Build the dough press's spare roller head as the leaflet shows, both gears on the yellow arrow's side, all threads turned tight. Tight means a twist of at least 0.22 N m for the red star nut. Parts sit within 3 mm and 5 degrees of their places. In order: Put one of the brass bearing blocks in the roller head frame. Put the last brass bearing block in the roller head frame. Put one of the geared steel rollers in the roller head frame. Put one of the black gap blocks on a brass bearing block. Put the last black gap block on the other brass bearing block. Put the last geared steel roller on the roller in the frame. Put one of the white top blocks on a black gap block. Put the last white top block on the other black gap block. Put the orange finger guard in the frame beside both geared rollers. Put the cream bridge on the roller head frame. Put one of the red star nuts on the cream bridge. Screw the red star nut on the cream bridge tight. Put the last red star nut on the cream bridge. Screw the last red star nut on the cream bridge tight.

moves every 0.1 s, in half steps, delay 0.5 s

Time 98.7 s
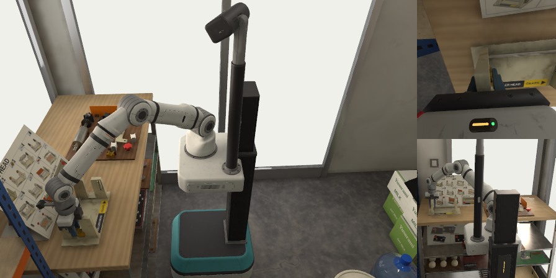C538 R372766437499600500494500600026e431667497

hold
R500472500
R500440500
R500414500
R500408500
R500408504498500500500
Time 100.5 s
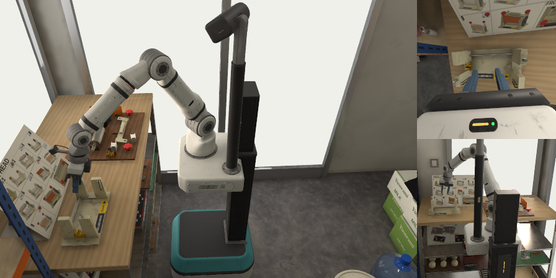C538 R373734468474595481487516598039e452634528

R514542639518508479500
R516548638518508469500
R516554638519510463500
R514558633515512463500
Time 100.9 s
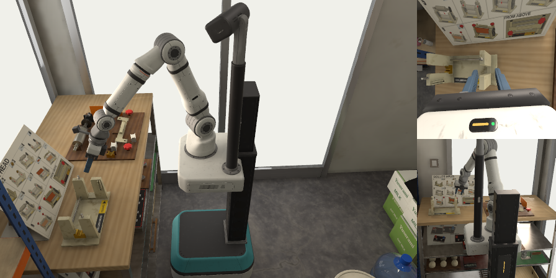C538 R374737497458588478485518597039e462627543

R515560627511510465500
R515560605508508473500
R510560579506508478500
R505558544
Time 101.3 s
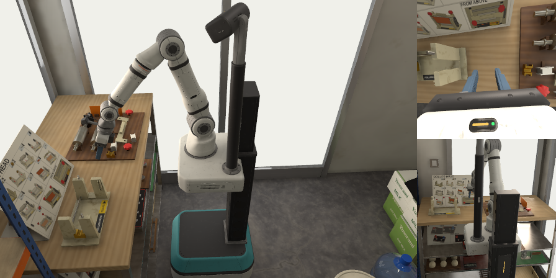C538 R377745526468594489491508599039e461626550

R501554518502502494500
R500534502
hold
R500500500
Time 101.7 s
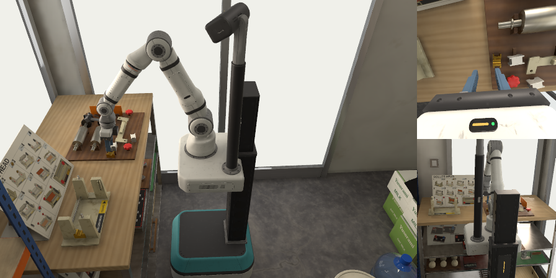C538 R380757552491600498499502600039e449631555

hold
hold
hold
hold
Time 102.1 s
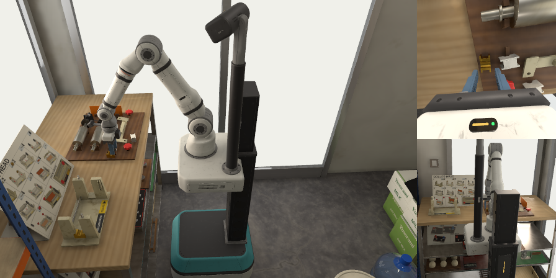C538 R381767557497600500501500600039e439635557

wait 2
R500502500
R500506500
R500508498500502500500
R500510498
R500510500
R500510500
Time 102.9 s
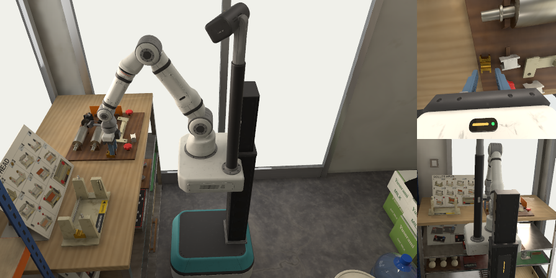C538 R381767557496600500501500600039e439635557

R500510500
R500512500
R500508500
hold
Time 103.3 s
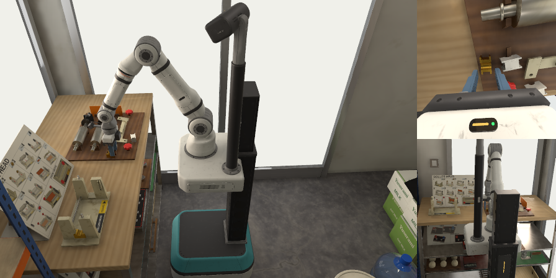C538 R380769557496600500502500600039e438636557

R500500500
R500500500500500500461
R500500500
hold
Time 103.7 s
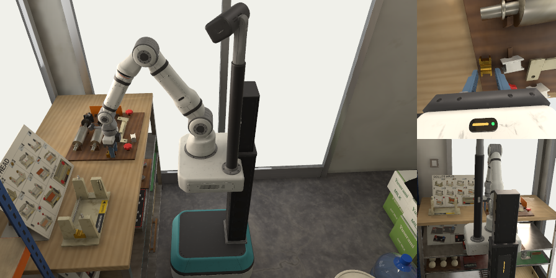C538 R380772557497600500502500600039e436637557

hold
hold
hold
hold
hold
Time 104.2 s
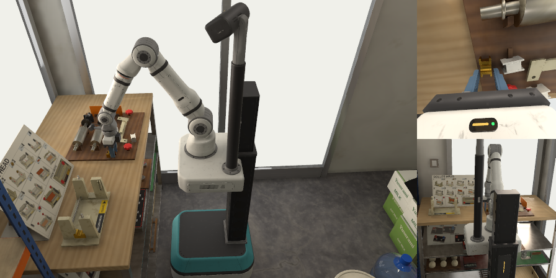C538 R380772557497600500502500600028e436637557

R500470500
R498442494500500502500
R496426468499498510500
R492428437499496518500
R487434405496494528500
R486440385492492533500
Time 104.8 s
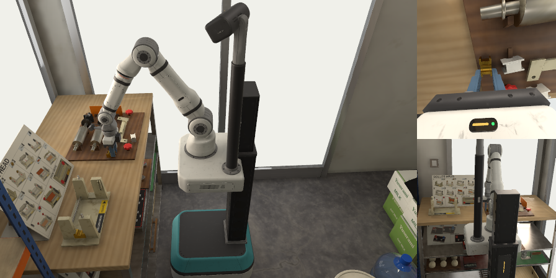C538 R380772557497600500502500600025e436637557

R487442375490492529500
R487442373488492521500
R489444371492494505500
R495446373497496488500
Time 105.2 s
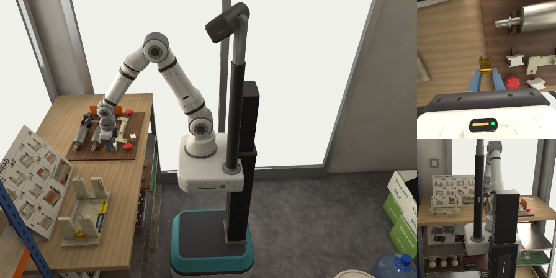C538 R379757548487599499500501600025e447631555

R499446374506496474500
R499450378510498467500
R500460394512498469500
R500476414510500475500
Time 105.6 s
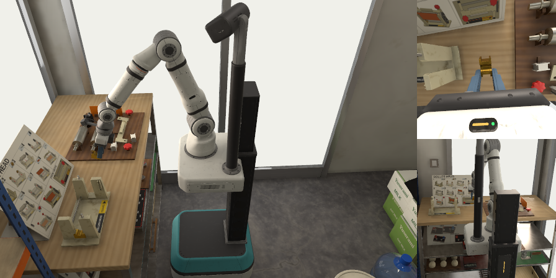C538 R376745522470595492494507600025e459627548

R502506450505500484500
R501532480
R500530498
hold
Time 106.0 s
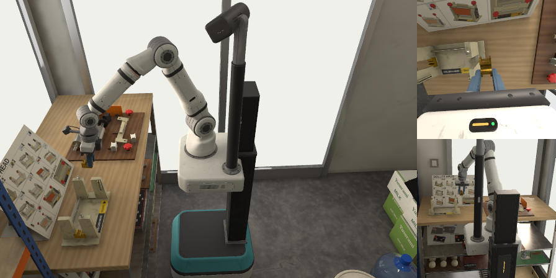C538 R376734497488599496494503600025e455630539

hold
hold
hold
hold
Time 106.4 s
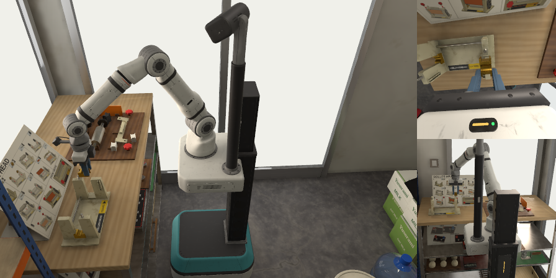C538 R376736487497600500493500600025e448635531

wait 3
R500500500
R500504500
R502508502
R502510502
R502510502
R500508500
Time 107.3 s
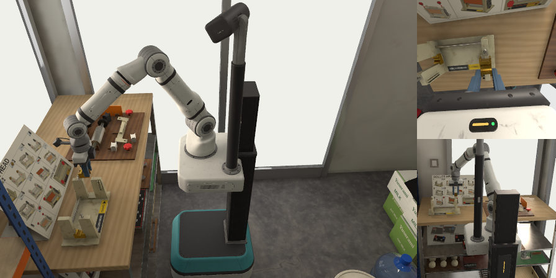C538 R376737488497600500493500600025e448635531

R500508500
R500508500
R500510500
R500510500
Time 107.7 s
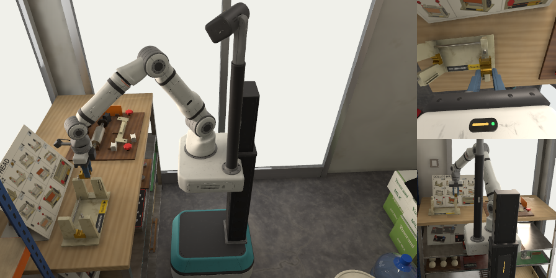C538 R376739488497600500493500600025e447635531

R502510500
R502508500
R502506500
hold
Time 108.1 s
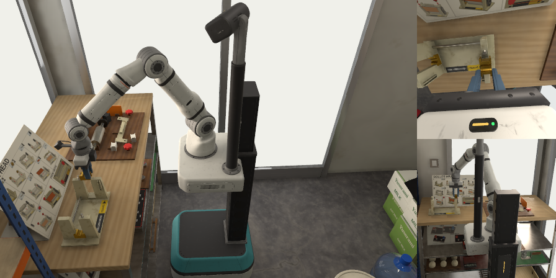C538 R376741488497600500493500600025e446636530

hold
hold
R500520500
R500542500
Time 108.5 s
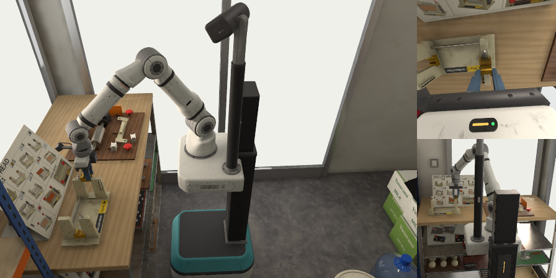C538 R376743488497600500493500600025e446636530

R500556500
R498554500
R500554502
R500554502
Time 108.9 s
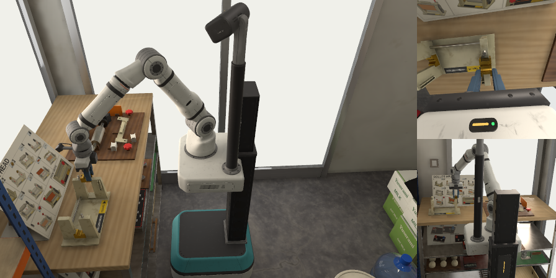C538 R376744488497600500493500600025e445636530

R500552500
R500544500
R500526500
hold
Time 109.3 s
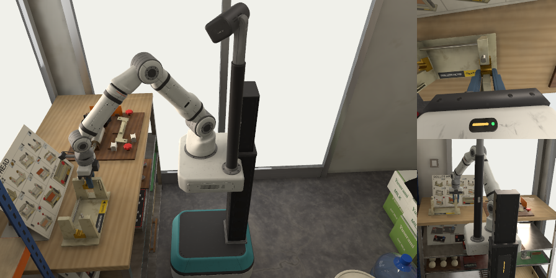C538 R376755488497600500493500600025e441640527

hold
hold
R500500500500500500510
R500500500500500500508
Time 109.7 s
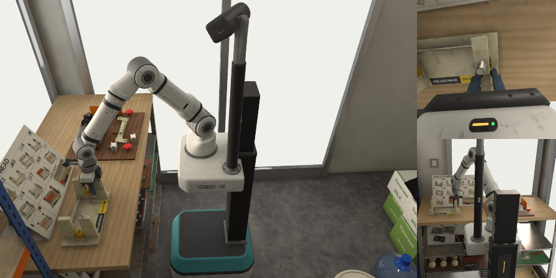C538 R376765488496600499493500600025e437643524

hold
hold
hold
hold
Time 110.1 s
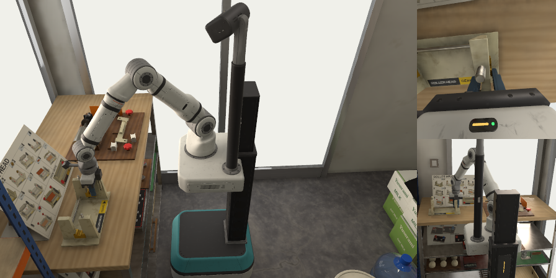C538 R376766488497600500493500600025e436644524

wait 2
R500470500
R500438500
R498414500
R500408502
R498408502
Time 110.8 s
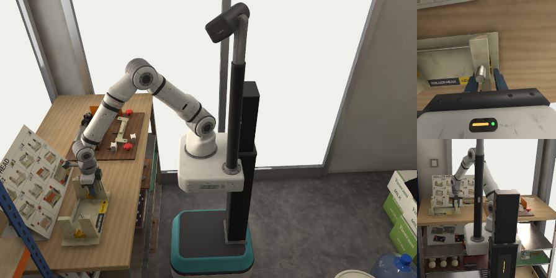C538 R376766488496600500493500600033e436644524

R495412510500496502500
R480438533499486514500
R464466562500474526510
R449488591503462536500
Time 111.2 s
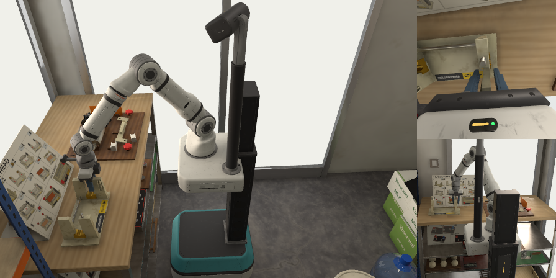C538 R376758488496600500493500600033e441640527

R440496610507456545530
R435504622515452549500
R433506626525452548516
R435510628535454537500
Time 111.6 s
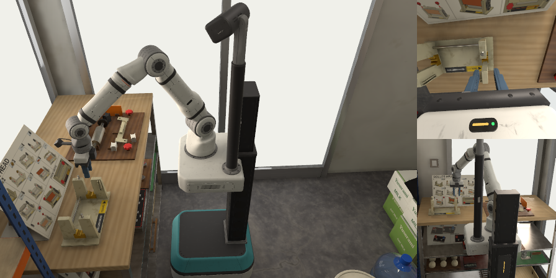C538 R374738491492600499489500599033e448634532

R439516630542456523500
R440522634550456506500
R442526634553458492500
R444530632552458480500
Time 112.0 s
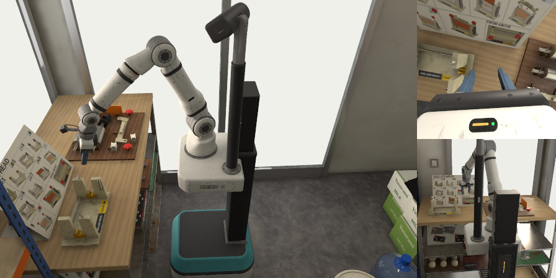C538 R363737512464593498462487591057e454629543

R449534631550458472500
R451534623544460469500
R456534611538464471500
R463530594532468476500
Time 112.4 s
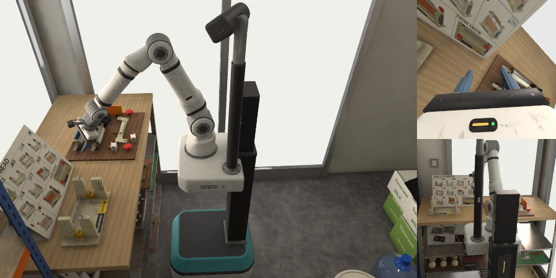C538 R350740539448585508439456566064e450630549

R468526580527472482500
R476520560521478485500
R483516543515484489500
R490508523
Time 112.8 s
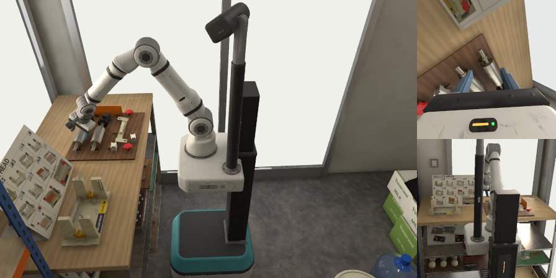C538 R339747566459588524416453528064e436637555

R497502508502496500500
hold
R500500498500500500500
hold
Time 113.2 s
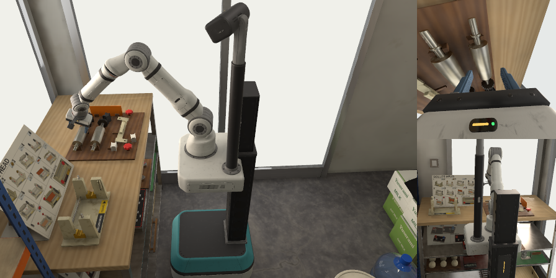C538 R332752583466588533407464501064e426645560

R500500500
hold
hold
hold
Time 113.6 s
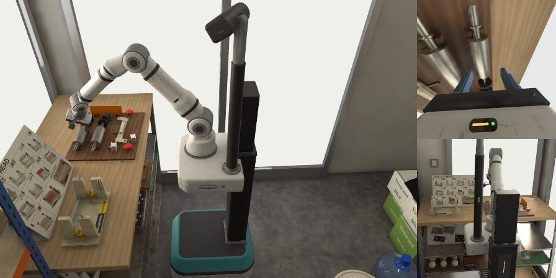C538 R331753586466588534406466496064e425646561

R498520502
R496538506
R495550510
R495548510
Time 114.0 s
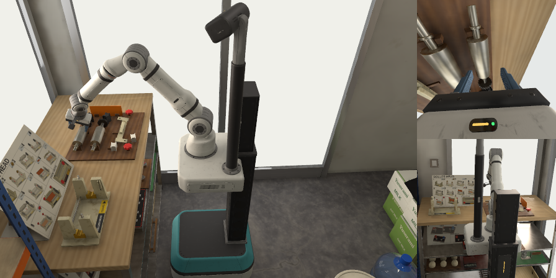C538 R331753586467588535406466497064e425646561

R495542508
R496536506
R496532506
R496530506
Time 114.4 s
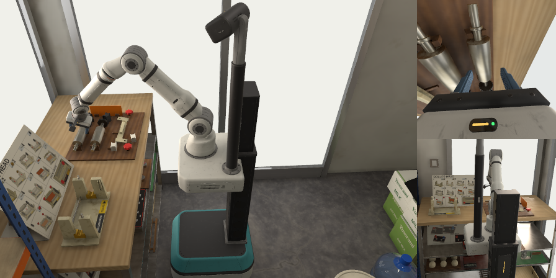C538 R331758587467588535406466497064e422648561

R498518504
hold
hold
hold
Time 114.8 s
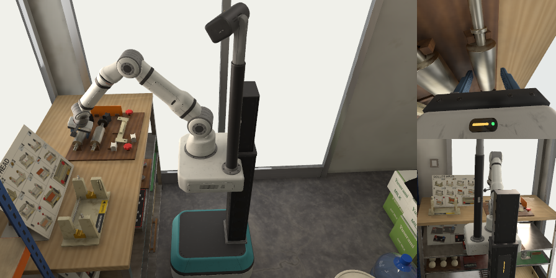C538 R329767588467588535406466496064e418653563

R500500500500500500460
R500500500500500500460
R500500500500500500460
R500500500500500500460
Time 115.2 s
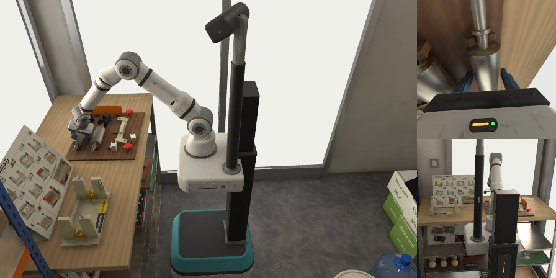C538 R329770589467588535406466496064e415655563

R500500498500500500460
R500500498500500500490
R500500498500500500490
R500500498500500500490
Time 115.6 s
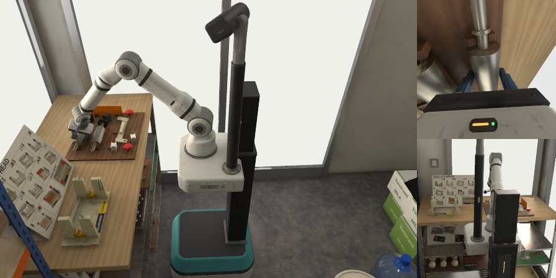C538 R329770589467588535406466496054e415655563

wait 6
R500470498
R502442494
R508412471500500504500
R522398439499500508500
R533406406499500512500
R536418388499500514500
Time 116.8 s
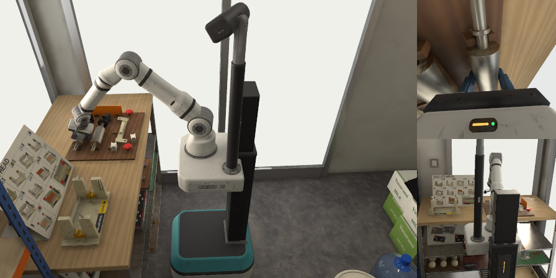C538 R329770589467588535406466496050e415655563

R541428381499498516500
R539432376497496520500
R541438375494494522500
R541440373494494522500
